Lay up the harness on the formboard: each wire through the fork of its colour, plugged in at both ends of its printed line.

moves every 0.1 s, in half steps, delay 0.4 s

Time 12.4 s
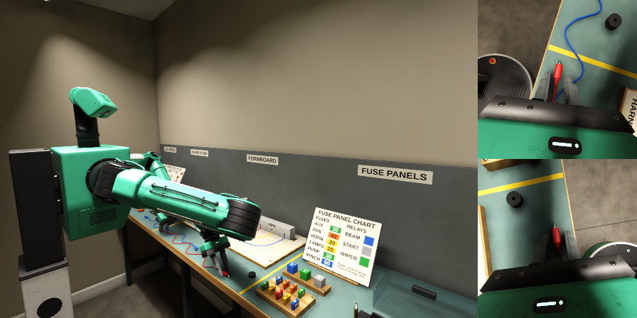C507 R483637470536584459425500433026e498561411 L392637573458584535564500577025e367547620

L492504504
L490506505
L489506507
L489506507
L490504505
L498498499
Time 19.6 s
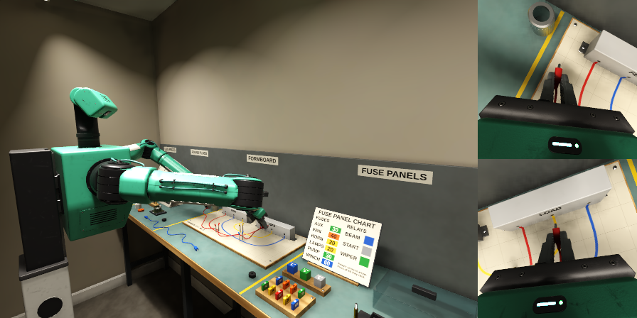C507 R529623545545584531557500418012e504551437 L451624622529584546584500446012e360529623

L505496498499508497500
L498498499
hold
hold
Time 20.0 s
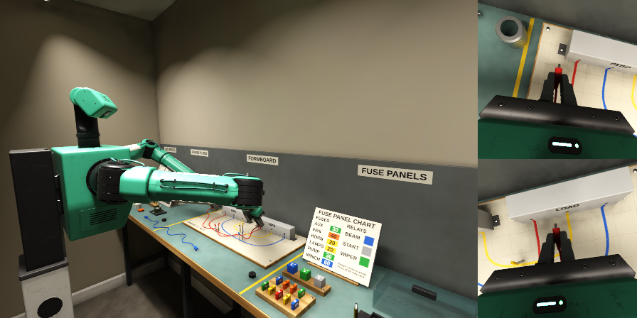C507 R524623550541584536566500425012e504550439 L460624621539584538569501427012e362529622

hold
R489508513 L508510490
R482520528 L519524483500498500500
R477532541501498498500 L528536476501498503500
R477534543 L531538477
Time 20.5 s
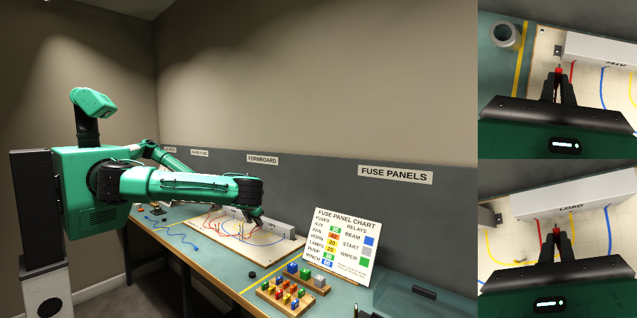C507 R524623550541584536566500425012e504550440 L461624621541584536566499425012e361529622

R483524536 L527526484500498500500
R495512528 L521514495
R506504519 L515504505
R512500515 L512500513
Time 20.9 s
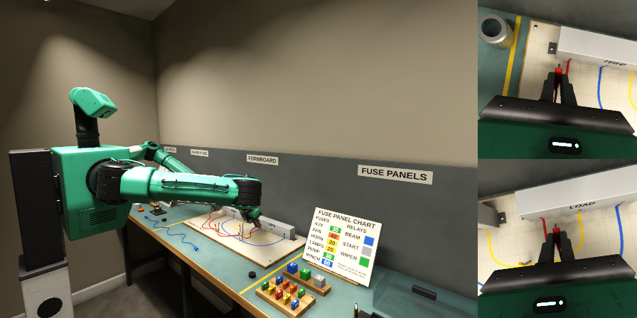C507 R521627556541584536567500425012e503553445 L465629618540584536567500425012e367532620

R516496514 L516498516
R516496514 L516498514
R519498517 L519500519
R523498519 L521500520
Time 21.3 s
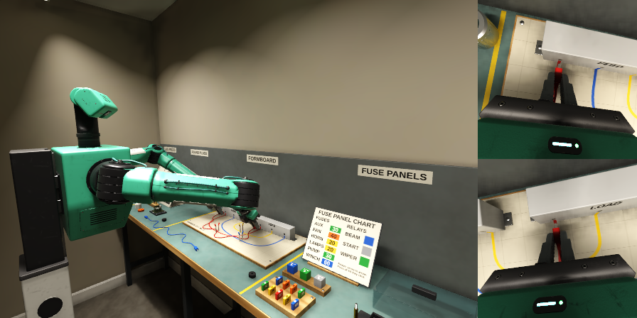C507 R520631562541584537567500426012e502556452 L470633617540584537567500426012e372536617

R521498518 L521500520
hold
hold
R505498504 L504498506e503496499
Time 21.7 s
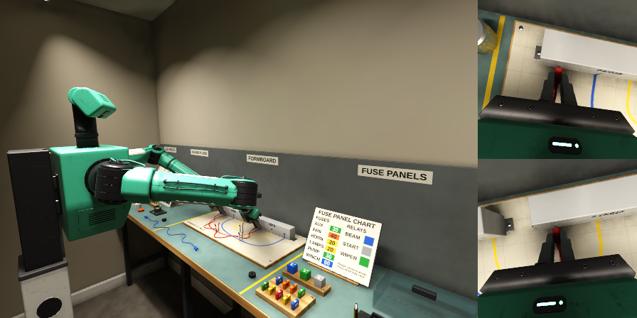C507 R522631564540584536567500426012e501556455 L472633619539585536567500426012e374537616

R496498499 L496498499e497490501
R495496496 L495498496
hold
hold
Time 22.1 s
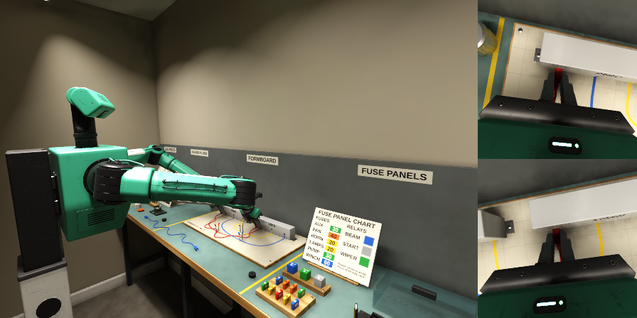C507 R523631565539585535567500426012e501556456 L473633620539585536567500426012e375538615

R498496499503500499516 L498498499501500498516
hold
R496498499500500500500
hold
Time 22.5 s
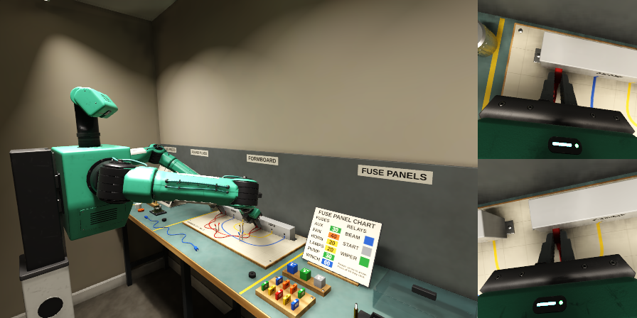C507 R523631565540584536567500426012e501556455 L473633619540584537567500426012e374536616

R496494499 L496494499
R491476490 L490476492
R482456485 L480456485
R466438476500508500500 L462436481500494500500
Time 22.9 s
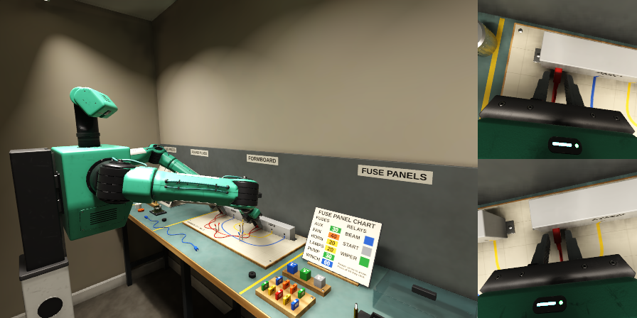C507 R522630565541584537567500426028e501556455 L473633619540584537567500426028e374536616

R454430469500518500500 L445430481500488500500
R447444471500528500500 L429444490500478500500
R447464475500534500500 L418466499500468500500
R450482480500538500500 L418482505499466502500
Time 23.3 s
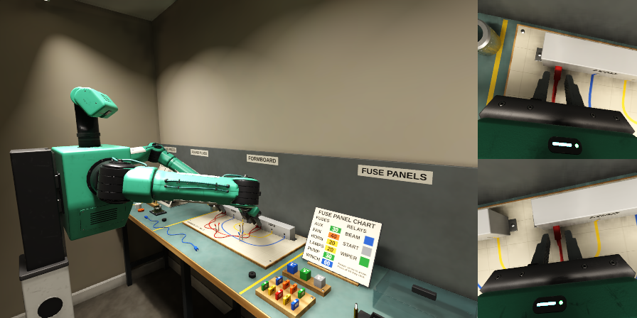C507 R521626563541584537567500426028e502554452 L471628618540584537567500426028e372533617

R452488481500538500500 L421488508499466502500
R450490478499538502500 L421490507500466500500
R451488477497538501500e493498538 L422488505500468500500e469490510
R450488478498538499500 L422488505500468500500e472488507
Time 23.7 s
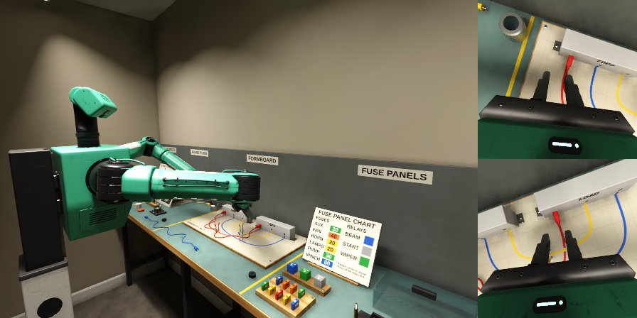C507 R511615557547583529552500415028e503549451 L457617615535584543578500437028e363524621

R450488478500538500503 L421488507500468500503
R450488478500538500500 L424490505500468500500
R450488478500538500500 L425488503499468502500
R448490478500538500500 L423488503499466502500
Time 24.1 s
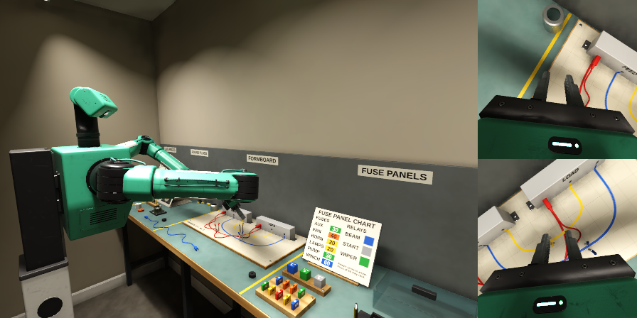C507 R501613553552584515526501404028e502550457 L441614617523584549591500458028e355522624

R448490478499538502500e489496537 L420488504500466500500
R448490478499538502500e490474541 L416488503500466500500
R448492478500538500500e489462543 L414488504500464500500
R447494475498538499500e487458542 L414492504500464500500
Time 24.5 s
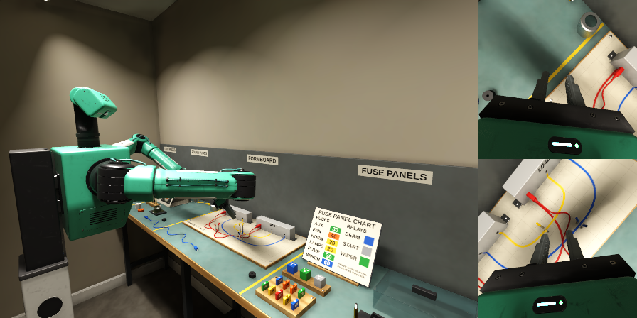C507 R492611549555584502502501400031e500551464 L427613618513584553597499477031e347520626

R445494477500540500500e485460543 L415494502502464501500e445526513
R445498477500540500500e484470539 L415500500501466503500e443534512
R445502477499538502500e485476537 L413506500499466502500
R443504476499538502500 L420508500500470500500
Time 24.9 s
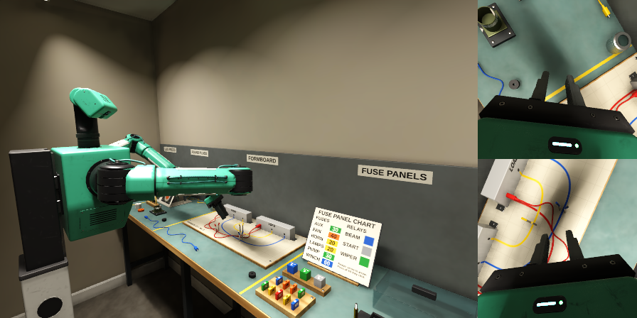C507 R479609544552584485471501404031e498547472 L407610619497584554600499506031e336520628

R442510473499538502500 L426512500500472500500
R438520472500538500500 L424520499500472500500
R436532471500538500500 L420530498500472500500
R433544473500538500500 L414544498500472500500
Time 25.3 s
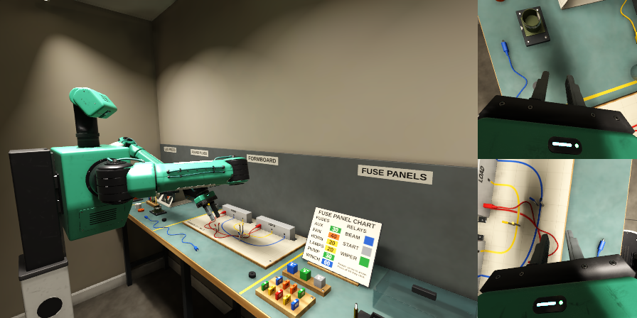C507 R468609539546584471445501416031e495540480 L389610620483584552595500531031e323524630

R435552473500534500500e473442552 L413552495500472500500
R445546477500528500500e474434550 L425548495500476500500e445542494
R461530484500522500500e486484523 L442536497500484500500e458536492
R477522488501512503500e497524503 L470520496499492502500e476522496
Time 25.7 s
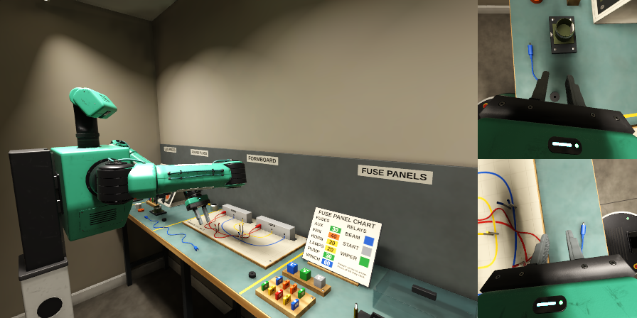C507 R455613534536584459424501435031e492546485 L372615620474584547587499550031e311529630

Re500506500 L495500496502498501500e500502500
Le502502501
L501498496500500500500
L499498497
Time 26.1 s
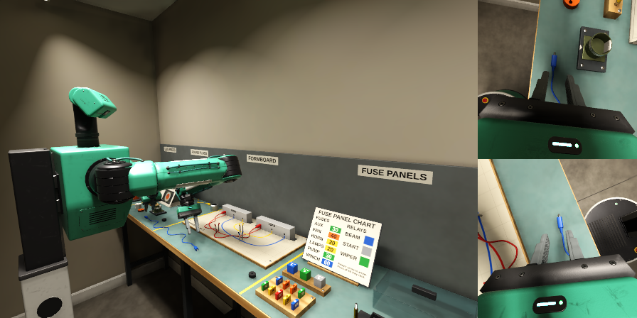C507 R442623530527584452412501452031e488541492 L356625620466584542577499564031e299537628

R499500496 L498500499
R504514489 L492512504500498500500
R509530480500500500497 L488528511500498500497
R514544473e503514492 L481542517500496500500e488526498
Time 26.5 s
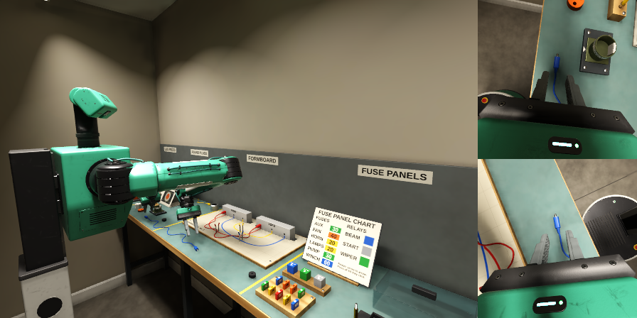C507 R442624529525584452411501454031e488542492 L356626620465584542576499565031e298537628

R515550469498500499500e508528484 L478546520500496500500e489532496
R512546470 L479544518500496500500
R510536476 L485534514500498500500
R507516486 L493516508
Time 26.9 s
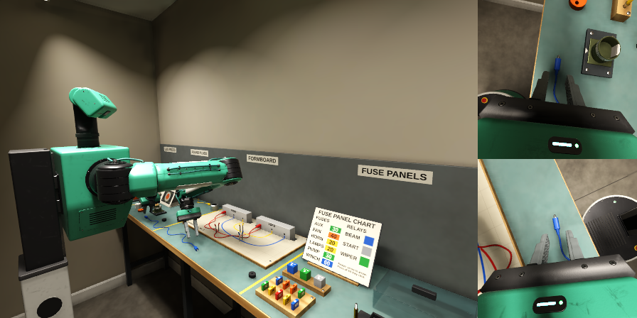C507 R443627527526584452411500453031e488544491 L354629621465584541575500566028e297538628

L496504501
R501500498499502502497
R500500500499502502472 L499498497500500500472
R501500498502500501500
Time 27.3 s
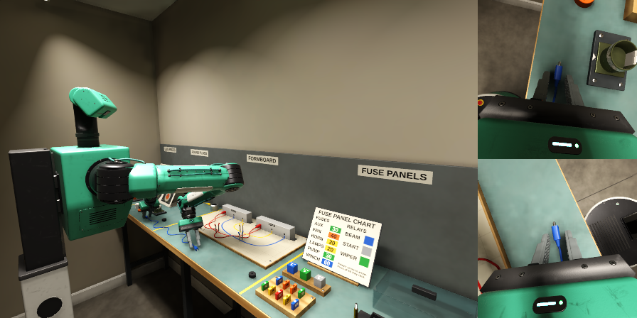C507 R446637522526584451411500454028e490549488 L350638625463584540574500568028e295543627

R497500497
hold
hold
R499500497
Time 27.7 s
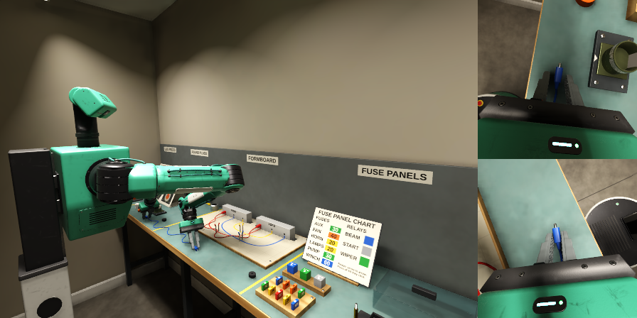C507 R446637522525584451411500454015e490549488 L349639626463584540574500568028e295543627

hold
hold
hold
R499500497500500500500 L501498498
L503498497
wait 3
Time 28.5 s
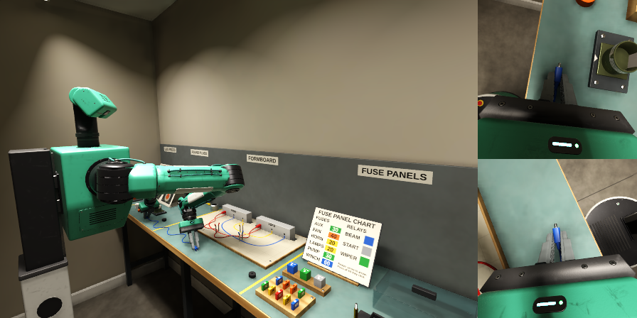C507 R446637522525584452411500454012e490549487 L349639626463584540574500568012e295543627

R503478497502498501500 L503474497500502500500
R508452494502494501500 L505448498500504500500
R511426491500492500500 L510422497500508500500
R517412489499488502500 L516406497502512501500
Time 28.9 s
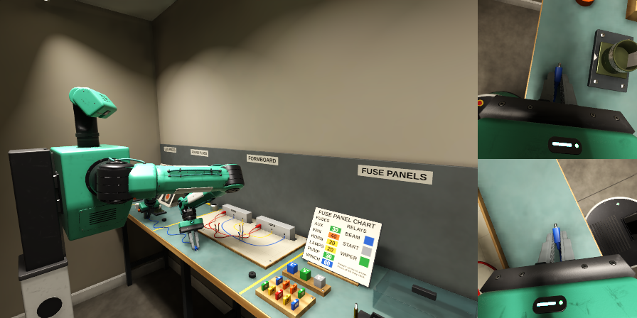C507 R446637522525584451411500454012e490549488 L350639626463584540574500568012e295543627

R531406485499486502500 L530400500502516501500
R545412480500482500500 L544406501500518500500e512468502
R565428472500480500500 L561422502500520500500e533466509
R580442464500478500500 L571440503502522501500
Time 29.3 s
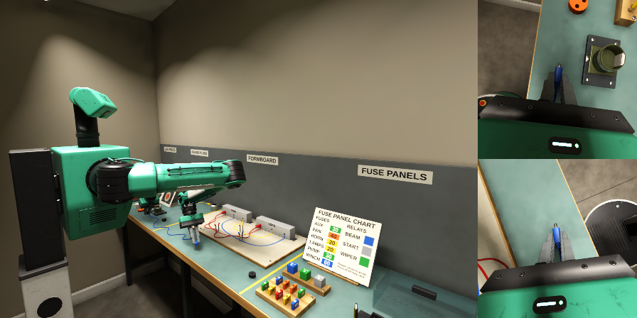C507 R447631521526584453413500451012e492543485 L351632626464584540575500566012e291541627

R588458459500476500500 L577456504502524501500
R593468458501476498500e519464414 L580466502500524500500
R595476459501476498500e516470410 L586474502500524500500
R597482459500476500500e513480407 L591480500500524500500
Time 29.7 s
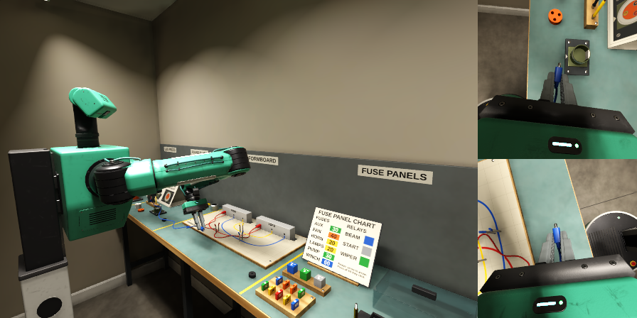C507 R457611517532584457420500440012e497530475 L360611626471584545584500555012e292534627

R599490460500476500500e509488408 L596486497501524498500
R600494461501478498500 L601490497501522498500
R598500462501478498500 L603498496501522498500
R597506464500480500500 L606504494500522500500
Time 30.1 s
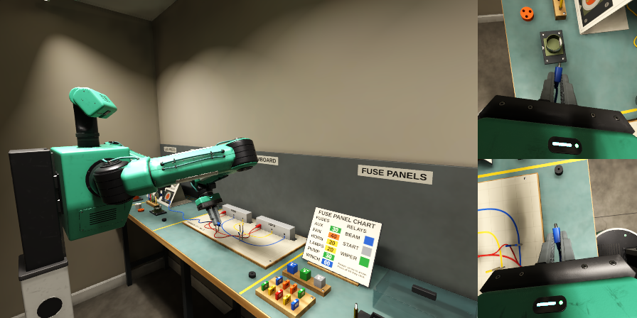C507 R477603509540584463432500427012e501522455 L378603628478584550592500539012e306529629

R594512467500480500500 L607510491500520500500e596496493
R593514469501482498500 L605514490501520498500
R589518469501482498500 L603518489501518498500
R586518471501482498500e496534444 L603520489501518498500
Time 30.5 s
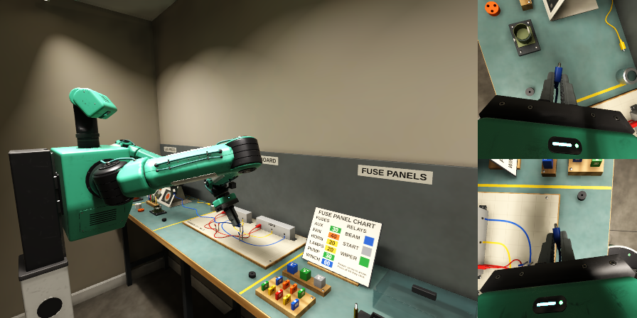C507 R496602502544584469443500418012e502521435 L396601628486584552597500525012e323528630

R586518473501482498500 L603520489501518498500
R584518472501484498500 L599516490501518498500
R572516476501486498500 L583514493500514500500
R553510482500490500500 L561512496501510498500
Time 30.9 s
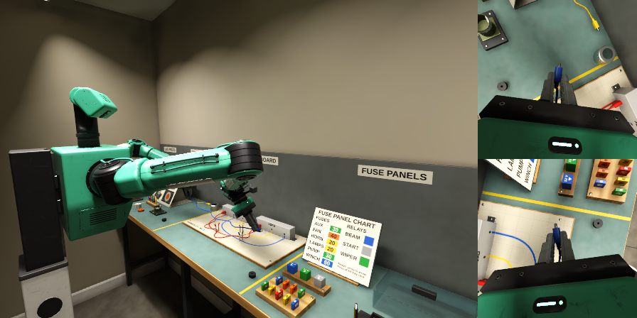C507 R516605496548584475455499411012e502523422 L419604626494584554599500511012e343528628

R527502490500494500500 L532506499501506498500
R505498498 L506502500
L496498501
hold
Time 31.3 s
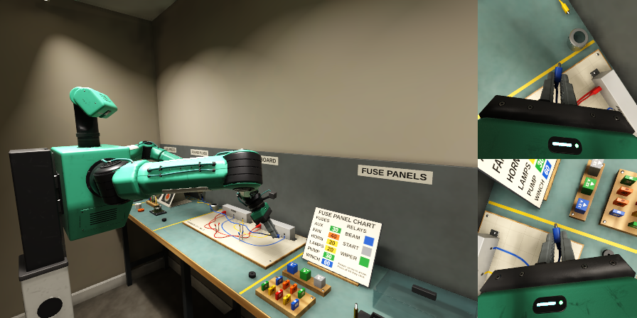C507 R537610489551584482468500405012e500528412 L443609624501584554600501497012e360531623

hold
hold
L496498501
L493498502
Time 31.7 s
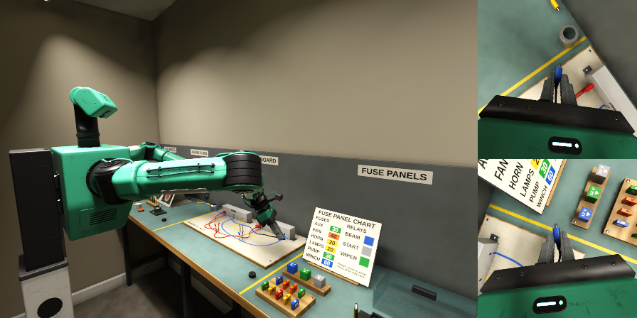C507 R541611488551584484470500405012e500529411 L448610623503584554600500495012e363532622

hold
hold
hold
hold
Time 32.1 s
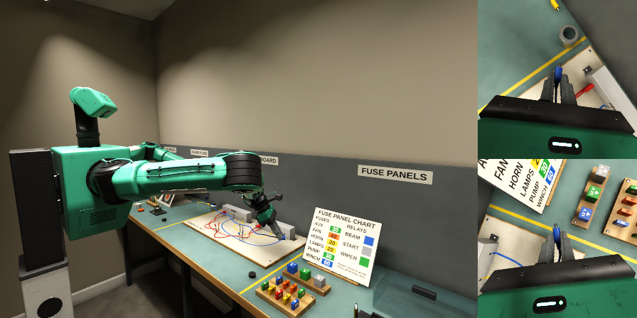C507 R540611488551584484470500405012e500529411 L448610623503584554600500495012e363532622

R499516504 L500520500500502500500
R500536506501500498500 L504542501
R501552504 L501560503
R501558503501498498500 L502568501500502500500
R501554509500492500500 L506564496500508500500
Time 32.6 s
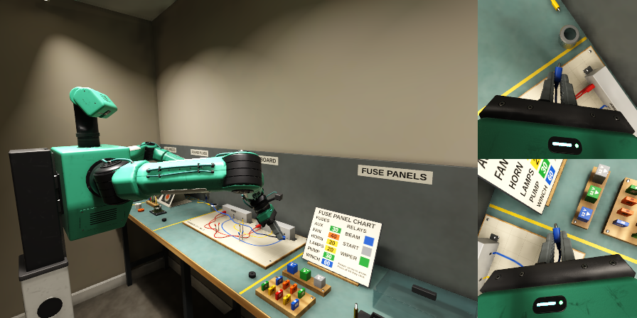C507 R540611488551584484470500405012e500529411 L447610624503584554600500495012e362532622

R505544521500484500500 L511550491500514500500
R513518534501474498500e504524514 L522524486501520498500e508516494
R516498546500466500500 L529502483501524498500e518500491
R516488550500462500500 L533488480500528500500e518492491
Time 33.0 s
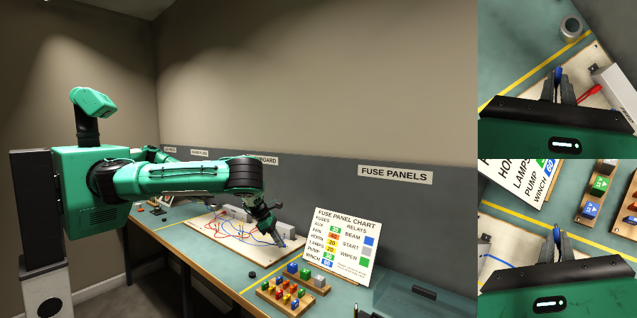C507 R541621489552584484470500405012e501533414 L448622624503584554600500494012e365538621

R516484550503462499500 L533486480500530500500
R515486548503462499500 L533488480500530500500
R514488545500462500500 L531490479500528500500
R511488542500462500500 L531490479500528500500
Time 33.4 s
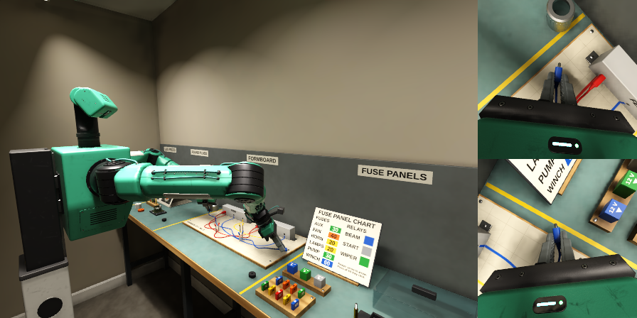C507 R544627496554584493487500401012e502537417 L453628621511584554598500480012e368542620

R510490539501462498500 L531492477500528500500
R507490534501462498500 L529492476501528498500
R504492531500462500500 L528492476501530498500
R503492528502462501500e501490509 L528494476500530500500
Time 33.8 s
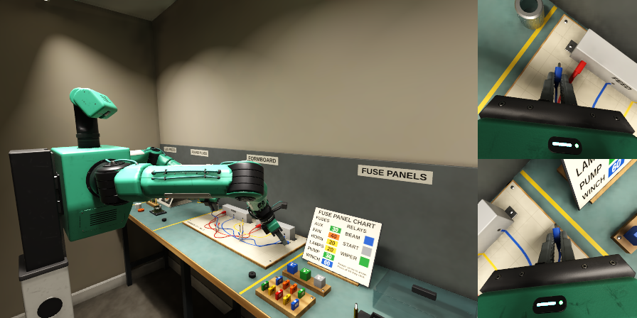C507 R548625507554584508516500401012e502536419 L461626617522584550591501460012e370540619

R501492528502464501500e501488509 L528494476498528499500
R502492526501466498500e501494509 L525494477498526499500
R501494522501470498500 L520494479500524500500
R500496513500480500500 L511496487500514500500
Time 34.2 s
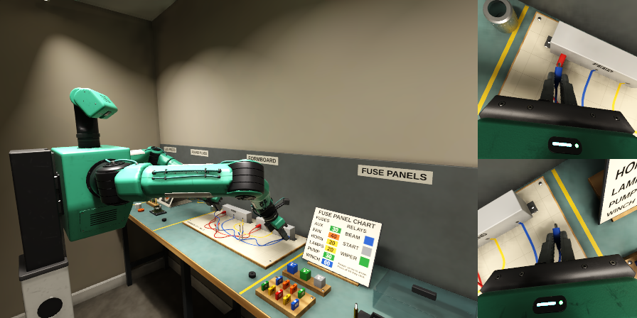C507 R550624514550584521539500408012e502536419 L467625613531584545583500444012e371539618

hold
R496496501
hold
hold
